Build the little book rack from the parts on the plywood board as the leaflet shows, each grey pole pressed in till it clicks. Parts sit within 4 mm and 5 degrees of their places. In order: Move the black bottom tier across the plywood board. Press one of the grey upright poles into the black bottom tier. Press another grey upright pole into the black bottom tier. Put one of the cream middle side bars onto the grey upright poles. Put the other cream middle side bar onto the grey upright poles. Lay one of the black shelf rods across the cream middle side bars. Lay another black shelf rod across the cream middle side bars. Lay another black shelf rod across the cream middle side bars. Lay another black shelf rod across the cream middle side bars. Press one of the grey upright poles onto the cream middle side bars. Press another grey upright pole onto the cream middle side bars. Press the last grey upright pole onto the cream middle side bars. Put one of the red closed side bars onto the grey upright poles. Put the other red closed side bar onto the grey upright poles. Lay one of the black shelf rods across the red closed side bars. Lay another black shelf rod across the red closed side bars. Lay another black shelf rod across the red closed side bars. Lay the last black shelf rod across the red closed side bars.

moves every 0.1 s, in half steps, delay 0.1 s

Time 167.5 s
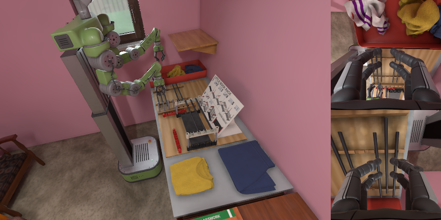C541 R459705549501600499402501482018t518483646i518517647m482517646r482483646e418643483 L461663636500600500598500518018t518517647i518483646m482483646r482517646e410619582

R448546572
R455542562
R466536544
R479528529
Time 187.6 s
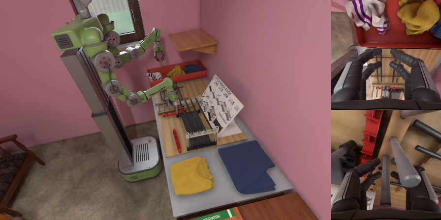C541 R491719518515598510446500584023t518481647i518519647m482520647r482481646e417655468 L461663636500600500598500518018t518517647i518483646m482483646r482517646e410619582

Rt500503500i500496499m500497500r500502500
Rt500505500i500494499m500495500r500505500
Rt500505500m500495500
Rt500505500i500495500m500495500r500505500
Rt500505500i500496500m500495500r500505500
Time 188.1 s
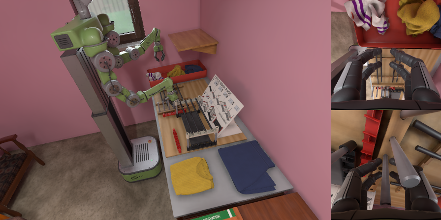C541 R491719518515598510446500584014t518485647i518515646m482516647r482484646e417655468 L461663636500600500598500518018t518517647i518483646m482483646r482517646e410619582

Rt500505500i500496500m500495500r500505500
Rt500500499i500501500m500495500r500505500
Rm500495500r500505500
Rm500495500r500505500
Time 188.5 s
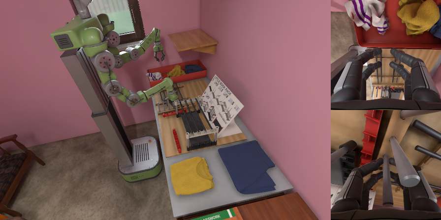C541 R491719518515598510446500584010t518488647i518514647m482510647r482490647e417655468 L461663636500600500598500518018t518517647i518483646m482483646r482517646e410619582

Ri500499500m500497500r500503500
Rt500505499i500491497m500493497r500506497
Rt500511496i500483493m500486492r500513492
R499494498t500514494i500479490m500481489r500518489
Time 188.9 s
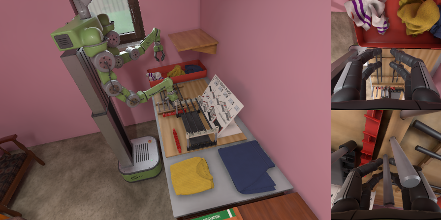C541 R491719518515598510446500584010t518488646i518513647m482507647r482493647e417655468 L461663636500600500598500518018t518517647i518483646m482483646r482517646e410619582

R501474498i500481491r500517491
R500450500t500513494m500483491
R500422500
R499402498
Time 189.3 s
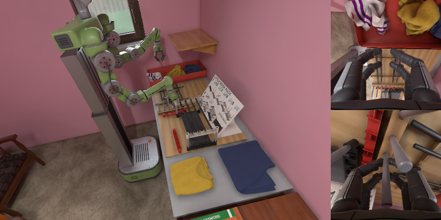C541 R491716518515598510446500584007t518489646i518512646m482505645r482494645e417654468 L461663636500600500598500518018t518517647i518483646m482483646r482517646e410619582

R502392492
R508388488
R519392476
R531398463
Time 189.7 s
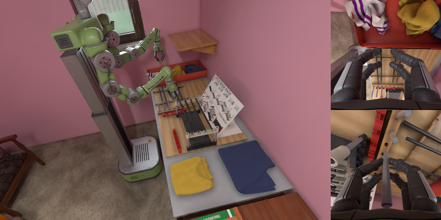C541 R492693517515598510446500584007t518489646i518512646m482505645r482494645e419651469 L461663636500600500598500518018t518517647i518483646m482483646r482517646e410619582

R543412446
R552426434
R561442424
R565456419
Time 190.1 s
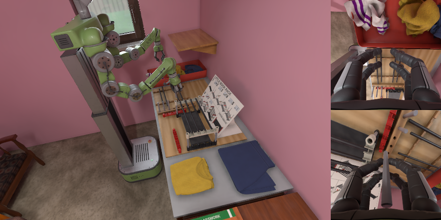C541 R500675507515598510446500584007t518489646i518512646m482505645r482494645e427644470 L461663636500600500598500518018t518517647i518483646m482483646r482517646e410619582

R567472413
R569482412
R571492410
R570496410
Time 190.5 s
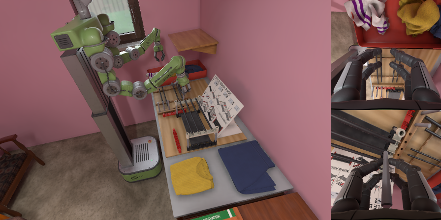C541 R513668492514598510446499584007t518489646i518512646m482505645r482494645e437638466 L461663636500600500598500518018t518517647i518483646m482483646r482517646e410619582

R569498412e551470473 Le502502501
R568500409
R568500409
R564502408498502499500
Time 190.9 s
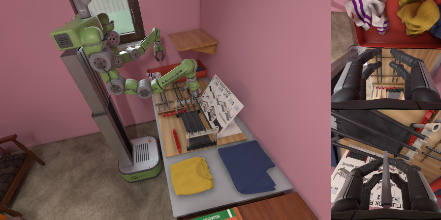C541 R530668472514598510446499584007t518489646i518512646m482505645r482494645e448632460 L462662636500600500598500518018t518517647i518483646m482483646r482517646e410620582

R564498406
R561498405
R557498402
R553500403
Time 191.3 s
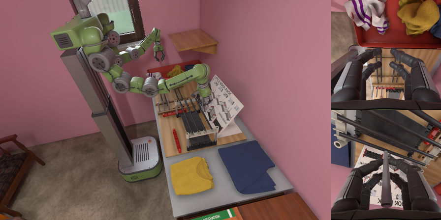C541 R542668455513599510446499584007t518489646i518512646m482505645r482494645e460625452 L462663636500600500598500518018t518517647i518483646m482483646r482517646e410620582

R547502401
R541502401
R534506412
R528512431
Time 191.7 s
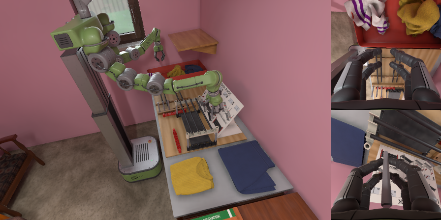C541 R553669434513599510446499584007t518489646i518512646m482505645r482494645e470615442 L462662636500600500598500518018t518517647i518483646m482483646r482517646e410620582

R517522455
R509524477
R502518494
hold
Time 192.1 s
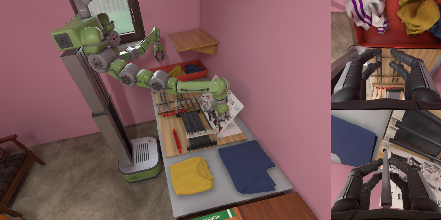C541 R559673421514599510446499584007t518489646i518512646m482505645r482494645e475607436 L462662636500600500598500518018t518517647i518483646m482483646r482517646e410620582

hold
hold
hold
hold
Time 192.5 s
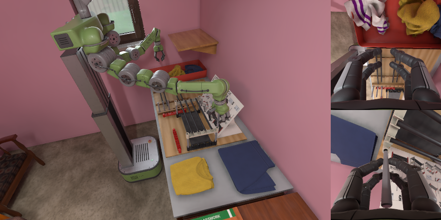C541 R559674421514599509446500584007t518489646i518512646m482505645r482494645e475607436 L461662636500600500598500518018t518517647i518483646m482483646r482517646e410620582

R496498501
R493498502
hold
hold
R496498501
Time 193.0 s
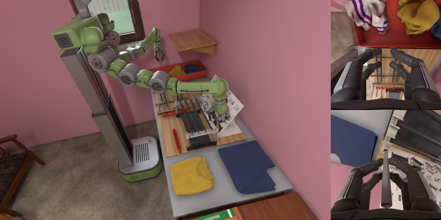C541 R559674421514599509446500584007t518489646i518512646m482505645r482494645e475608436 L462662636500600500598500518018t518517647i518483646m482483646r482517646e410620582

hold
R496502501
R496510499
R496514499502500501500
R498514499
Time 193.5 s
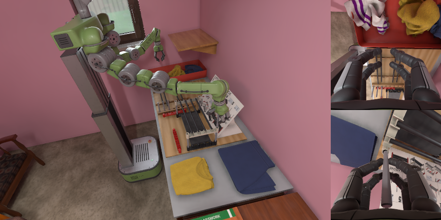C541 R558676421514599509446500584007t518489646i518512646m482505645r482494645e475608436 L462662636500600500598500518018t518517647i518483646m482483646r482517646e410620582

R496514501
R496516501
R496512501t500514494i500482493
hold
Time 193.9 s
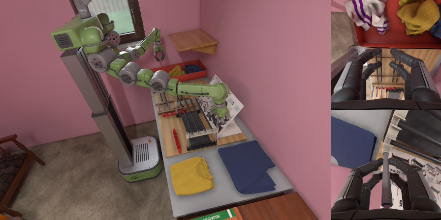C541 R559679421514599510446499584007t518489646i518512646m482505645r482494645e476607436 L462662636500600500598500518018t518517647i518483646m482483646r482517646e410620582

hold
hold
R496500501t500510496i500485494m500487494r500513494
Rt500503499i500495498m500495498r500505498
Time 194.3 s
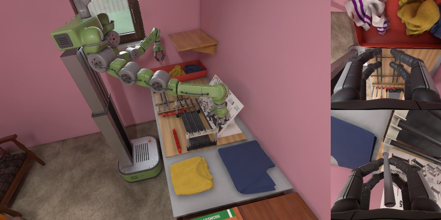C541 R559679421514599510446499584006t518490646i518512647m482505645r482494645e476607436 L461662636500600500598500518018t518517647i518483646m482483646r482517646e410620582

R496502501t500499500i500501500m500501500r500499500
R496506501t500499500m500501500r500499500
R496510501t500498500i500502500m500502500r500498500
R496512499t500498500i500502500m500502500r500498500
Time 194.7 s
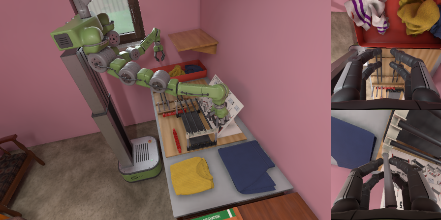C541 R559681421514599510446499584010t518488646i518514647m482507646r482492646e476607436 L461662636500600500598500518018t518517647i518483646m482483646r482517646e410620582

R496514501t500494500i500505500m500507500r500493500
R496512501t500493500i500505499m500511500r500490500e506502502
R496514501t500495500e502500501
R494520500i500502500r500494501e502494499
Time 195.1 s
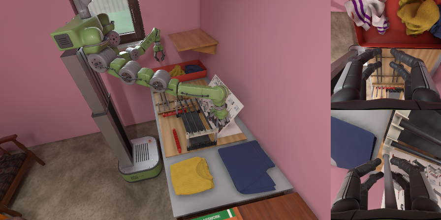C541 R559683421514599510446499584021t518482646i518519646m482515646r482485646e477606435 L461663636500600500598500518018t518517647i518483646m482483646r482517646e410620582

R493526502
R493532502m500502500
R493536502
R491542502
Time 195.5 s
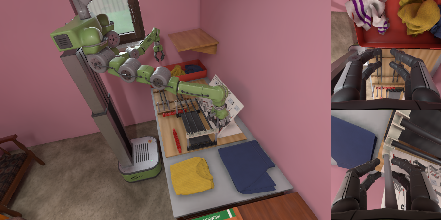C541 R559683421515598509446500584023t518481646i518520647m482519646r482481647e479602435 L461662636500600500598500518018t518517647i518483646m482483646r482517646e410620582

hold
R489540501
hold
hold
R494516500502500501500e486548504
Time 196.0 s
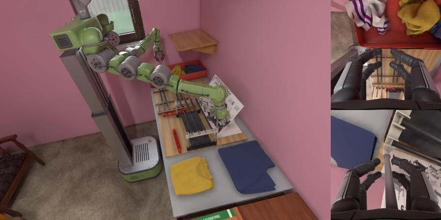C541 R559683421514599509446500584023t518481646i518520647m482520646r482481647e480600435 L461663636500600500598500518018t518517647i518483646m482483646r482517646e410620582

R496492501e477564506
R500468500e479554507
R501442498499500496500
R496414499
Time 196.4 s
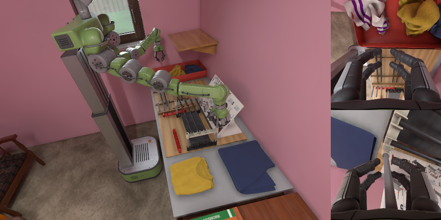C541 R559681421513599509446499584023t518481646i518520647m482520646r482481647e477608436 L462663636500600500598500518018t518517647i518483646m482483646r482517646e410620582

R493394502
R493388504
R493394509
R487420523
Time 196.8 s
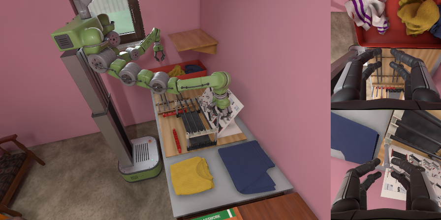C541 R559661421515599508446501584023t518481646i518520647m482520646r482481647e476609436 L461662636500600500598500518018t518517647i518483646m482483646r482517646e410620582

R480446542
R468484568
R459508586
R452528596
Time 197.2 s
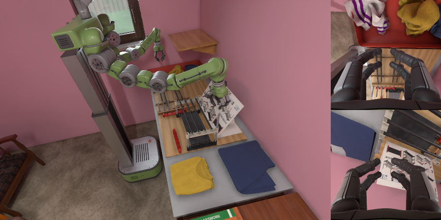C541 R556650429515599508446501584023t518481646i518520647m482520646r482481647e474611440 L462662636500600500598500518018t518517647i518483646m482483646r482517646e410620582

R449534600
R447536599
R447536597
R448538595
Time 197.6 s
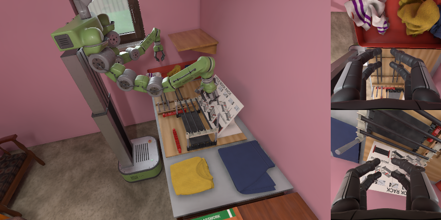C541 R546656449515599508446501584023t518481646i518520647m482520646r482481647e466625451 L461662636500600500598500518018t518517647i518483646m482483646r482517646e410620582

R446538595
R443536592502500501500
R439536589
R435536588
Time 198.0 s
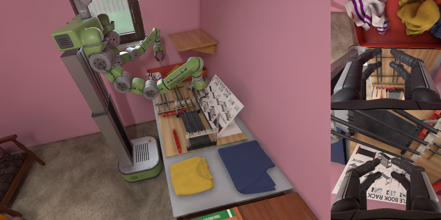C541 R536663466515599508446501584023t518481646i518520647m482520646r482481647e455635460 L462662636500600500598500518018t518517647i518483646m482483646r482517646e410620582

R433536587
R432536585
R431536580
R428536577502498501500
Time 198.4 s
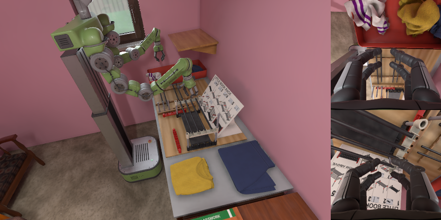C541 R521672487515598508447501584023t518481646i518520647m482520646r482481647e444643467 L461662636500600500598500518018t518517647i518483646m482483646r482517646e410620582

R423536574
R418536568
R413534563
R409534555
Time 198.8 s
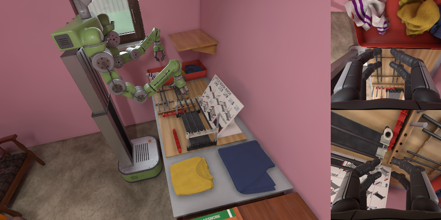C541 R508678501515598509446501584023t518481646i518520647m482520646r482481647e431650470 L461663636500600500598500518018t518517647i518483646m482483646r482517646e410620582

R407534548
R414532538
R426534527
R450536515
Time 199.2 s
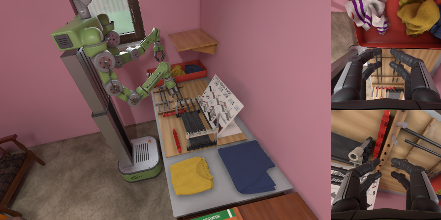C541 R489685513515598509446501584023t518481646i518520647m482520646r482481647e418655469 L461663636500600500598500518018t518517647i518483646m482483646r482517646e410620582

R473536507
R491522502
R496508499502500501500
R499500498
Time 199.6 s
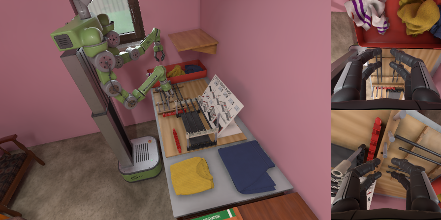C541 R480693516515598509446501584023t518481646i518520647m482520646r482481647e413657466 L461663636500600500598500518018t518517647i518483646m482483646r482517646e410620582

hold
hold
hold
R499500496
R502500494
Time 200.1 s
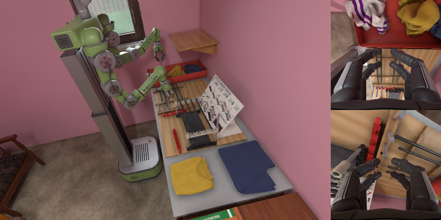C541 R480693516515598510446500584023t518481646i518520647m482520646r482481647e413657466 L461663636500600500598500518018t518517647i518483646m482483646r482517646e410620582

hold
hold
hold
R497520497
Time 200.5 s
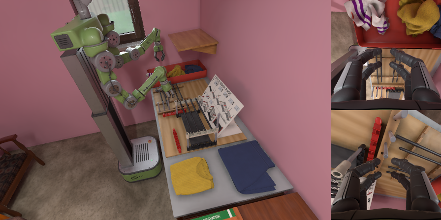C541 R480693516515598509446500584023t518481646i518520647m482520646r482481647e413657466 L461663636500600500598500518018t518517647i518483646m482483646r482517646e410620582

R497544497
R497566497
R498576499
R499580498
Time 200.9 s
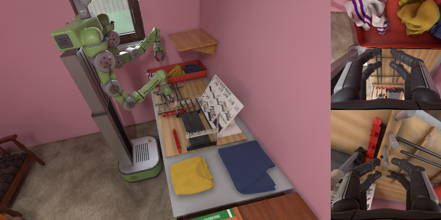C541 R480704516515599509446500584023t518481646i518520647m482520646r482481647e411658465 L461663636500600500598500518018t518517647i518483646m482483646r482517646e410620582

R499572498
R499556498
R498540499
R497520497
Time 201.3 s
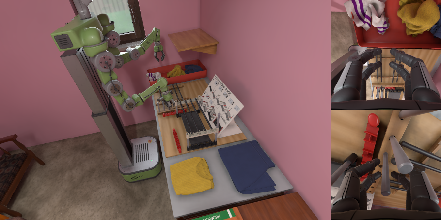C541 R480717516515599509446500584023t518481646i518520647m482520646r482481647e409660464 L461663636500600500598500518018t518517647i518483646m482483646r482517646e410620582

R499506498
hold
hold
R499498498500498500500t500502500i500497500m500498500r500503500
Rt500504500i500495500m500496500r500505500
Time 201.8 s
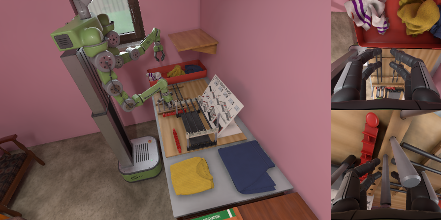C541 R480719516515598509446500584023t518481646i518520647m482520646r482481647e409660463 L461663636500600500598500518018t518517647i518483646m482483646r482517646e410620582

Rt500504500i500495500r500505500
Rt500504500i500495500m500496500r500505500
Rt500504500i500495500m500496500r500505500
Rt500504500i500495500m500496500r500505500
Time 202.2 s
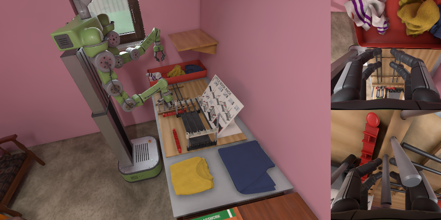C541 R480719516515598509445500584014t518485646i518515647m482516646r482486647e409660463 L461663636500600500598500518018t518517647i518483646m482483646r482517646e410620582

Rt500504500i500494500m500496500r500505500
Rt500499500i500499499m500496500r500505500
Rm500496501r500505500
Ri500500499m500496501r500504500
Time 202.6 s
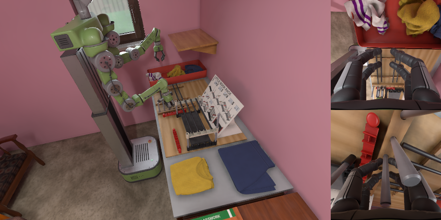C541 R480719516515598510445500584009t518487647i518512648m482511646r482492647e409660463 L461663636500600500598500518018t518517647i518483646m482483646r482517646e410620582

Rm500495500
Rt500502499i500498499m500498499r500502499
Rt500507497i500491496m500491495r500509495
Rt500512495i500484493m500485492r500516491
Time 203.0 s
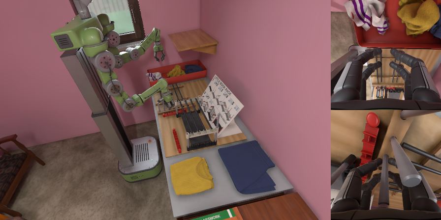C541 R480719516515598509445500584011t518486647i518513647m482508647r482494647e409660463 L461663636500600500598500518018t518517647i518483646m482483646r482517646e410620582

R499496498t500514494i500480491m500481490r500520489
R499476498500502500500t500512495r500519490
R499452498t500512495
R501424498
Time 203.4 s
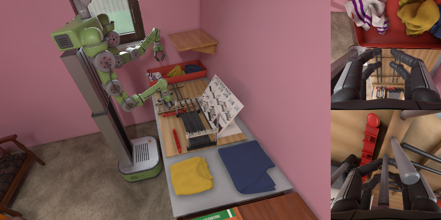C541 R480718515515599509446500584007t518488646i518511646m482507646r482496646e409660463 L461663636500600500598500518018t518517647i518483646m482483646r482517646e410620582

R502406494
R504394485
R507394475
R515396461
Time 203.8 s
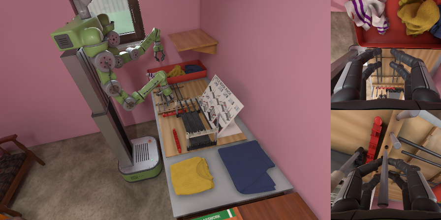C541 R481699514515598510446500584007t518488646i518510646m482507646r482496646e411658465 L461663636500600500598500518018t518517647i518483646m482483646r482517646e410620582

R519402447
R526414432
R531428421
R534442410
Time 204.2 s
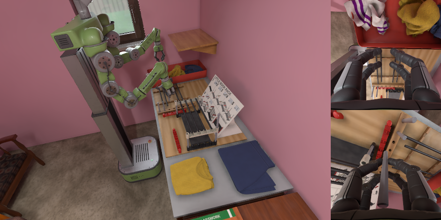C541 R485679504515598510446500584006t518488646i518510646m482507646r482496646e416654465 L461663636500600500598500518018t518517647i518483646m482483646r482517646e410620582

R536454402
R538468396
R539478395
R539486395
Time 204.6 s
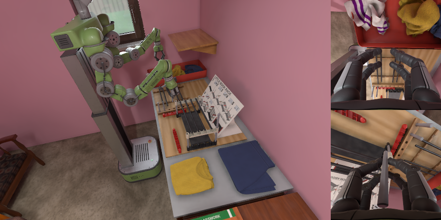C541 R493669485514598510446499584006t518488646i518510646m482507646r482496646e419647462 L461663636500600500598500518018t518517647i518483646m482483646r482517646e410620582

R540494395
R541500393
R539502395
R531504392498502499500
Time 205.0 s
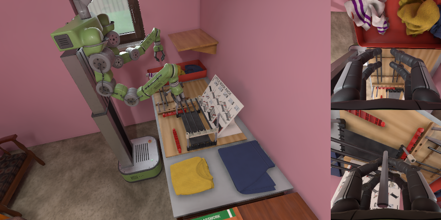C541 R501668464514598510446499584006t518488646i518510646m482507646r482496646e425644457 L461663636500600500598500518018t518517647i518483646m482483646r482517646e410620582

R525502391
R519500389
R515498388
R513498389
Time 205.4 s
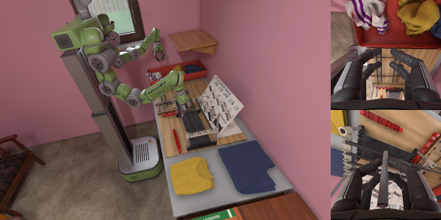C541 R507669444514599510446499584006t518488646i518510646m482507646r482496646e432642450 L462662636500600500598500518018t518517647i518483646m482483646r482517646e410620582

R512500393
R511504405
R508510421
R504520449
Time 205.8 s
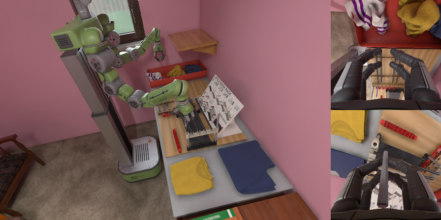C541 R511669419514599510446499584006t518488646i518510646m482507646r482496646e437639441 L461662636500600500598500518018t518517647i518483646m482483646r482517646e410620582

R501526475
R498518493
R498504499
hold
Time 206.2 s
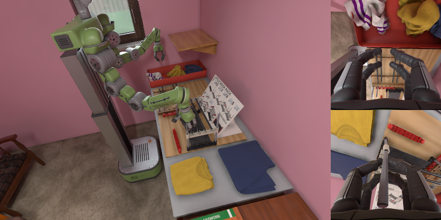C541 R512674412514599510446499584006t518488646i518510646m482507646r482496646e439640438 L462662636500600500598500518018t518517647i518483646m482483646r482517646e410620582

hold
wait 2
Re485460508
R498498501
Re485460508
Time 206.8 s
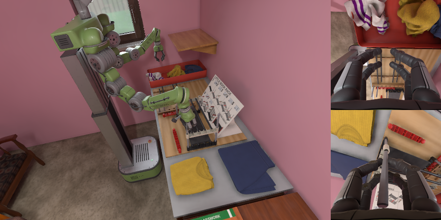C541 R512674412514599509446500584006t518488646i518510646m482507646r482496646e438640439 L462662636500600500598500518018t518517647i518483646m482483646r482517646e410620582

Re485460508
Re485460508
Re485460508
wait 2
R495502503497502497500
R495504505495502495500
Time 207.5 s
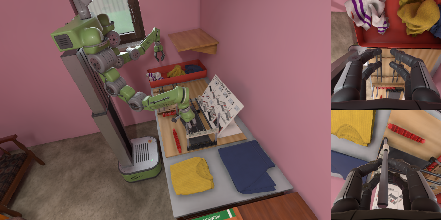C541 R512674412515599509447500585006t518488646i518510646m482507646r482496646e438640439 L462662636500600500598500518018t518517647i518483646m482483646r482517646e410620582

R495508503
R496512501
R498516499
R498516499
